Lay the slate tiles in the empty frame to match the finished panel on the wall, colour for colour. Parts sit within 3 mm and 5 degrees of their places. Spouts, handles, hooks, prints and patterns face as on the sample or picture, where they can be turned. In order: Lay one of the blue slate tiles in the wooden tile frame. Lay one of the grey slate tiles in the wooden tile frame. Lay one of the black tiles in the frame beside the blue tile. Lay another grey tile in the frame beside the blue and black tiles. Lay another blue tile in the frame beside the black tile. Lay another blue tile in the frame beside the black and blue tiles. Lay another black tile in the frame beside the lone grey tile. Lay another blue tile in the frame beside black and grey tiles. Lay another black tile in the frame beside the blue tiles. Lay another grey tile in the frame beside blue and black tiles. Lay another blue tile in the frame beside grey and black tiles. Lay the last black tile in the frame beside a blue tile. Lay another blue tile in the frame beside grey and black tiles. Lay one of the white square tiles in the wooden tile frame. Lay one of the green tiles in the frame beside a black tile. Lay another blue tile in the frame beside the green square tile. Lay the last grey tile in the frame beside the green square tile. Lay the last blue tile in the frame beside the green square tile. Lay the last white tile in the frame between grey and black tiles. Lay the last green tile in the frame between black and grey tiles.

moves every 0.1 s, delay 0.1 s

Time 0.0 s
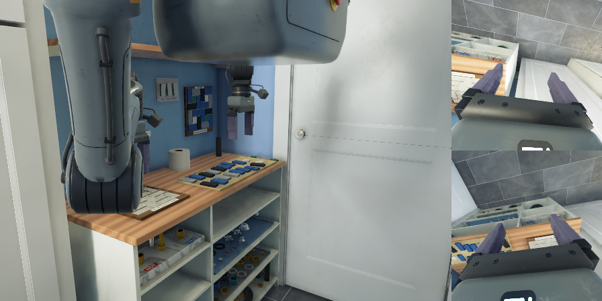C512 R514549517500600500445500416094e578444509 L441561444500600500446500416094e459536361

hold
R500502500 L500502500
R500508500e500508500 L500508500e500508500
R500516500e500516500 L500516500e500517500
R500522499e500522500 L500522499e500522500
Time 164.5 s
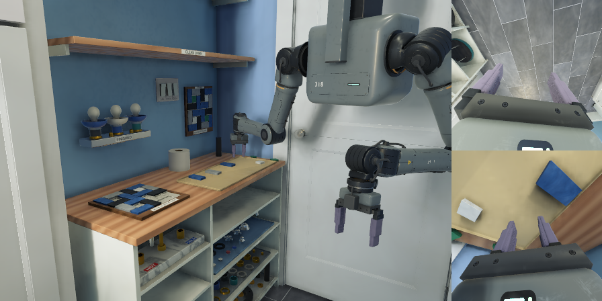C512 R522609708498599514401500486046e555561618 L589608455496600491557495418094e678560485

R536500542501508499500
R536501541500508499500
R533500539500508500500
R528501534501508500500
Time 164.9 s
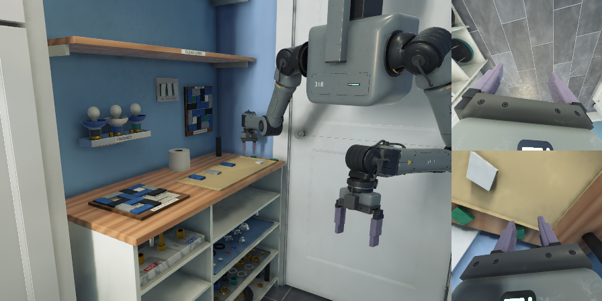C512 R538609726500599514400500498046e554553631 L589608455496600491557495418094e678560485

R521503524501506500500
R514504515501505500500
R507505508
R502506503
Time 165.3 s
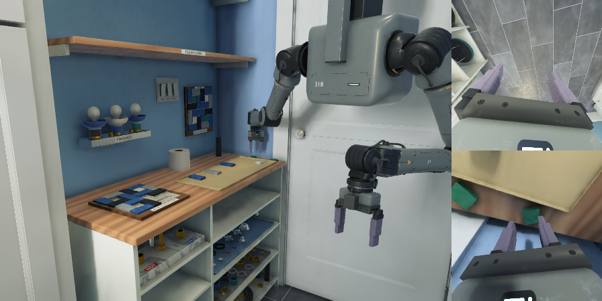C512 R548611738501599515400500508046e555544642 L589609455496600491557495418094e678560485

hold
R500502499
hold
R500500500
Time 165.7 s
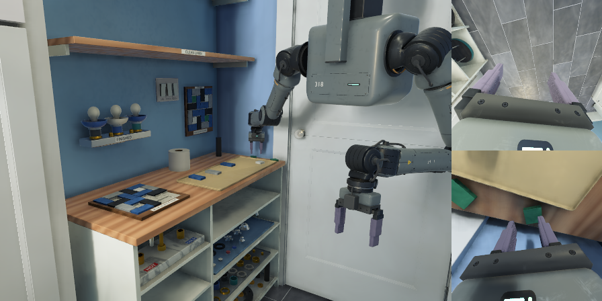C512 R548612738501599515400500508046e555544642 L589608455496600491557495418094e678560485

R500500501
R497501504499501499500
R494503505
R495504504
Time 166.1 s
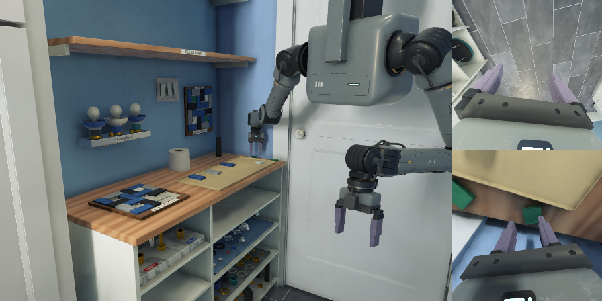C512 R547613739502599514400501509046e554543643 L589608455496600491557495418094e678560485

R499507501
R500508500
R501507500
R503504500
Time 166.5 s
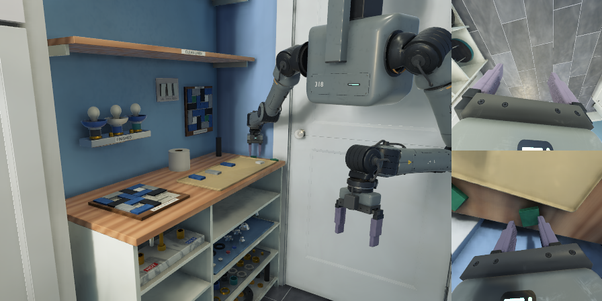C512 R546616740502599514400501509046e553541645 L589608455496600491557495418094e678560485

R507502499
hold
R503501499
R500501499500500500500
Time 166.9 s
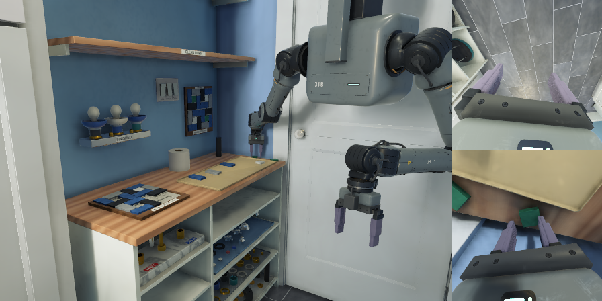C512 R548616740502599514400500509046e554541645 L589609455496600491557495418094e678560485

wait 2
R500499499
R498496497
R495496495
R492499494
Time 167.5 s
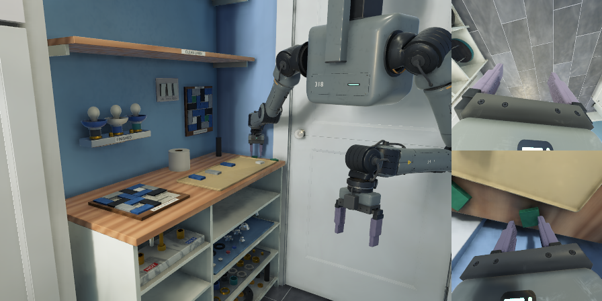C512 R548615739502599514400500509046e554543643 L589609455496600491557495418094e678560485

R494502495
R498503498
R500504500
R500504501
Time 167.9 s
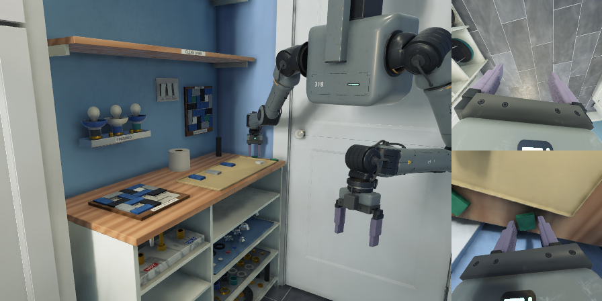C512 R546616737502599514400500509046e553544642 L589608455496600491557495418094e678560485

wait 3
R500500500500500500460
R500500500500500500460
R500500500500500500460
hold
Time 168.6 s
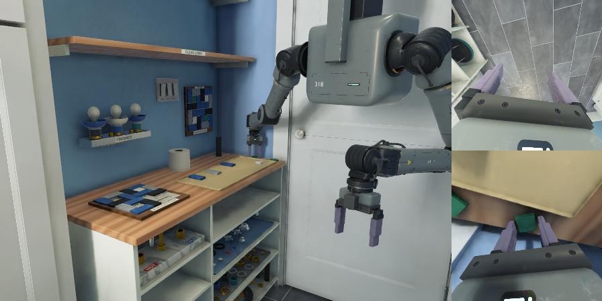C512 R546617737502599514400500509046e553543642 L589608455496600491557495418094e678560485

R500500500500500500460
R500500500500500500490
R500500500500500500490
R500500500500500500490
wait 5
R500493500
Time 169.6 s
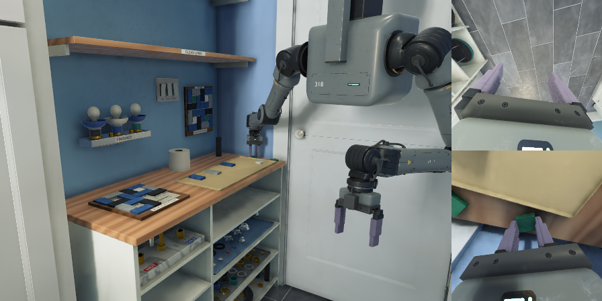C512 R546617737502599514400500509036e553543642 L589608455496600491557495418094e678560485

R499485499
R496483493500498500500
R492485486500496500500
R486489475500494500500
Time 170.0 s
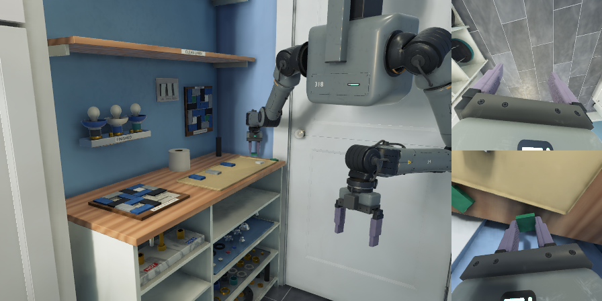C512 R544611735501599515400500507036e554546640 L589609456496600491557495418094e678560485

R480491467500493500500
R474494460499492500500
R472497456499492500500
R471499454499492500500
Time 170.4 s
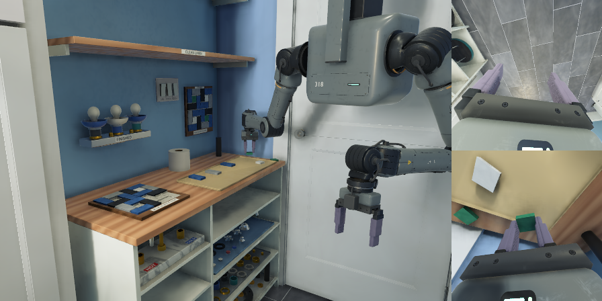C512 R535607720500599515400501496036e555556628 L589608455496599491557495418094e678560485

R471500453500492500500
R471501453500492500500
R472501454499492500500
R472500455499492500500
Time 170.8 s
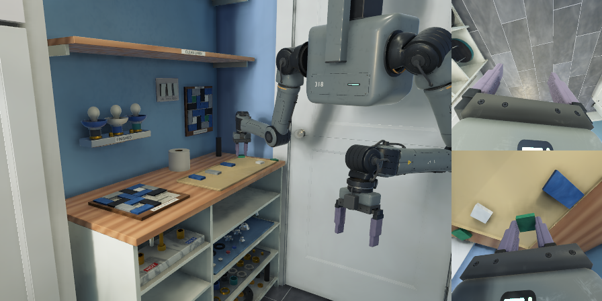C512 R520607697498599515402501482036e561564611 L589608455496599491557495418094e678560485

R471500455499492500500
R471501454500492501500
R472501454500492501500e511504486
R472500454499492500500e510502492
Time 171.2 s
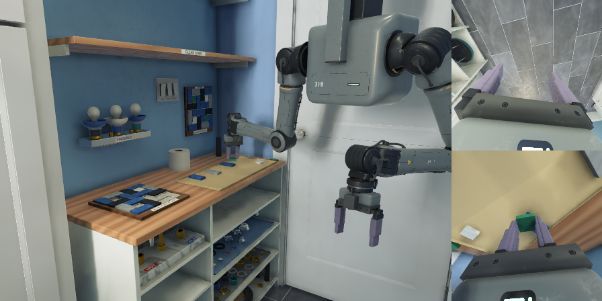C512 R508607677496599515404500471036e565567603 L589608455496599491557495418094e678560485

R472500455499492500500
R472500455500492500500
R472500454500492500500
R471500454499492500500
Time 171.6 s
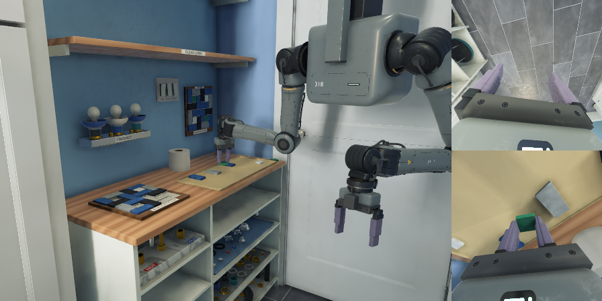C512 R495607656495599514409501459036e569567601 L589608455496600491557495418094e678560485

R471500455499492500500
R471499455500492500500
R472500455500492501500
R472500454499492501500
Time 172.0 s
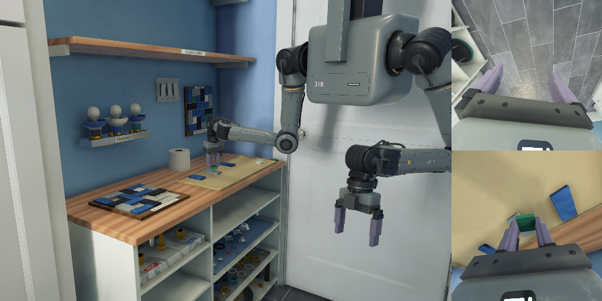C512 R483607637493599513414501448036e568567601 L589609455496600491557495418094e678560485

R471500453499492500500
R470499454500492500500
R471500455500492500500
R472500454499492500500
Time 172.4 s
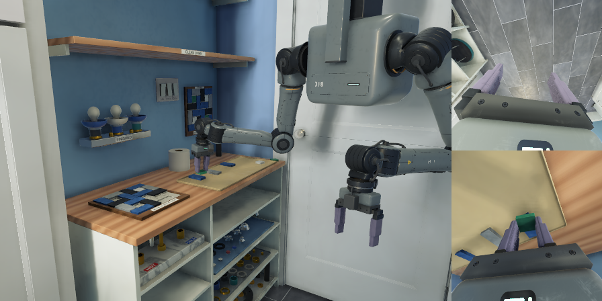C512 R471607619492599512420501439036e563567602 L589609455496600491557495418094e678560485

R472500454499492500500
R472499454500492501500
R471499454500492501500
R472500454499492500500
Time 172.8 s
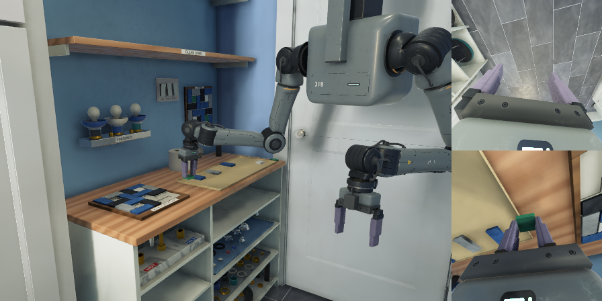C512 R457607596490599511430501429036e549566598 L589609455496600491557495418094e678560485

R471500454499492500500
R471500454500492500500
R472500454500492500500
R475501458499492501500
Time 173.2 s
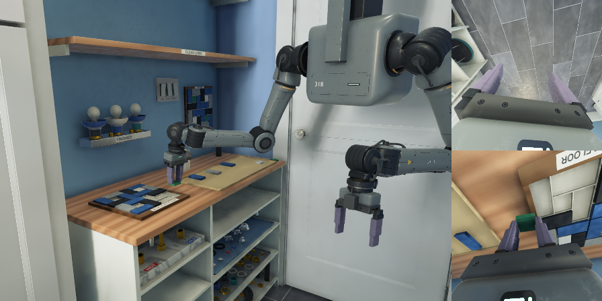C512 R444607576489599509439501421036e536563589 L589609455496599491557495418094e678560485

R478502463499492501500
R484504472500494500500
R489504482500495500500
R495505492
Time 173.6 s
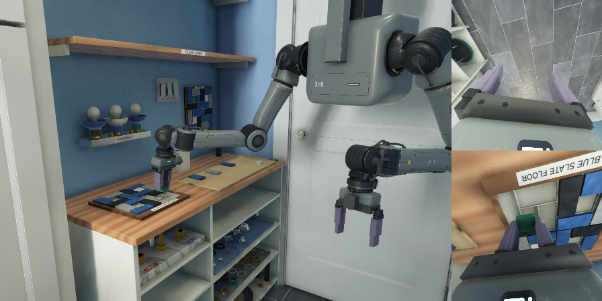C512 R437609563488599508447501415036e529560581 L589608455496599491557495418094e678560485

R499507498
hold
hold
hold
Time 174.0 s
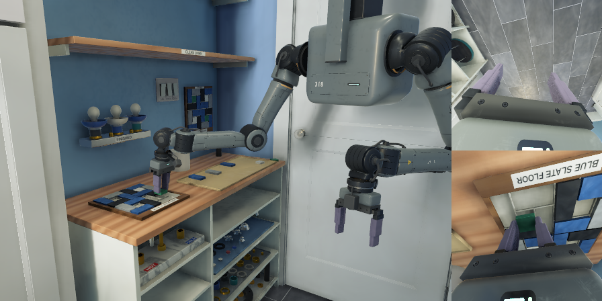C512 R436611562488599508447500415036e529560580 L589608455496600491557495418094e678560485

hold
R501503500
R501505500
R501506500
R500506500
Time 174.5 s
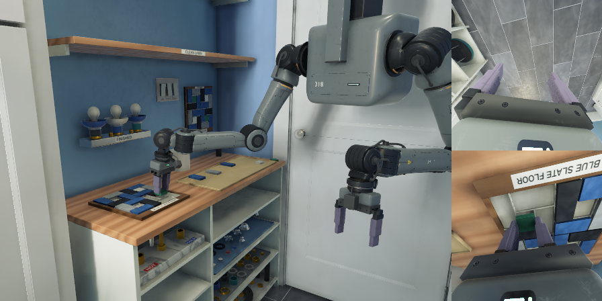C512 R437612562488599508447500415036e529560579 L589609455496600491557495418094e678560485

R500507500
R500507500
hold
R500501500
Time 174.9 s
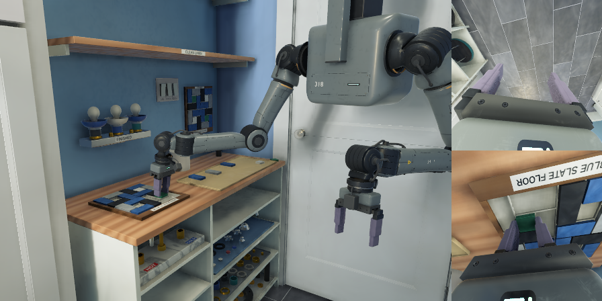C512 R437615562488599508447500415036e530560578 L589609455496600491557495418094e678560485

hold
hold
R500500500500500500510
hold
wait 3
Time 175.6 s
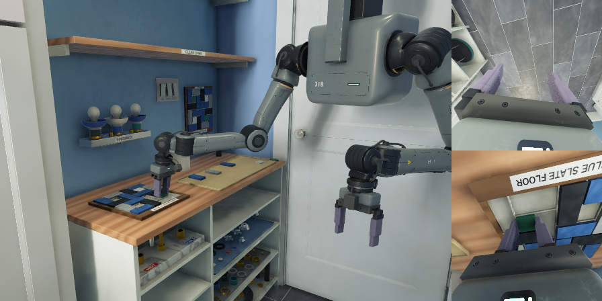C512 R437615562488599508447500415043e530560578 L589609455496600491557495418094e678560485

hold
hold
hold
R500495500
R501489501
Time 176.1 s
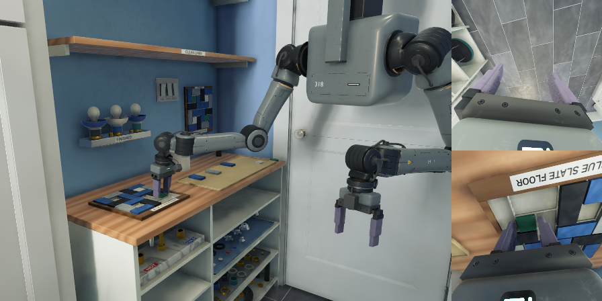C512 R437614562488599508447500415046e530560579 L589608455496600491557495418094e678560485

R503488507
R507492515
R512494525500501500500
R517496534
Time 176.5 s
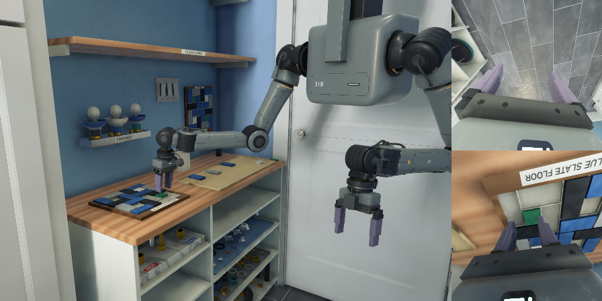C512 R440610569488599508447500415046e533562583 L589608455496600491557495418094e678560485

R521497541500501500500
R524499545500502500500
R525500547
R524500547501501500500
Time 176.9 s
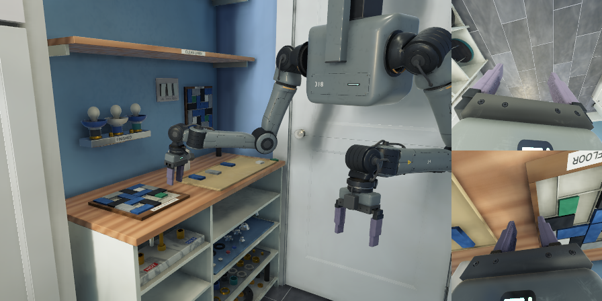C512 R450609588488599508445500416046e544566591 L589609455496600491557495418094e678560485

R523500547501501500500
R523500547500502500500
R524500547
R524501546
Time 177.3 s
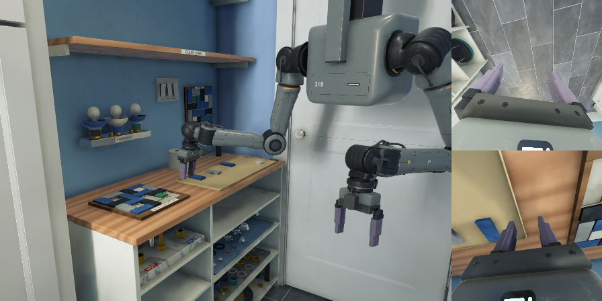C512 R459609606487599508443499418046e552567594 L589608455496600491557495418094e678560485

R522501542501501500500
R519501537501502500500
R513501528
R509502518500501499500
